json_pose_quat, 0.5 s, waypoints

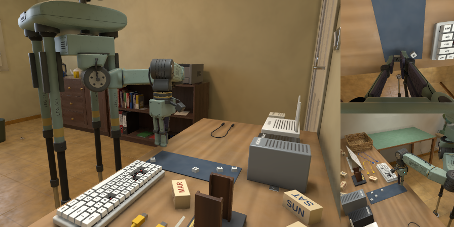R 589 79 787, 0 0 -100, 24 -97 0, 15. Base. Camera 1181 -395 1061, -74 63 -23, 65 76 0
{"arm": {"position": [0.589, 0.079, 0.787], "rotation": [0.001, 0.993, 0.121, 0.001], "gripper": 0.015}, "base": [0.000, 0.000, 0.000]}

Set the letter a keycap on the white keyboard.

{"arm": {"position": [0.643, -0.022, 0.806], "rotation": [0.000, 0.986, 0.164, 0.001], "gripper": 0.010}}
